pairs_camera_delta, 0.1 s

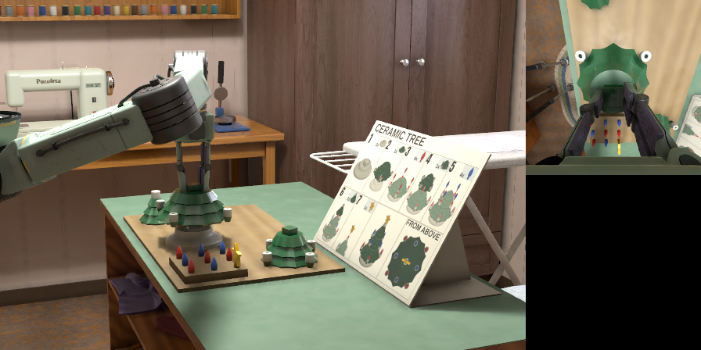R -150 14 1742, 0 98 22, 94 -8 33, 31. Base. Camera 535, 0 -98 -22

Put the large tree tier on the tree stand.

position x=+0 y=+8 z=+1 grip=-31
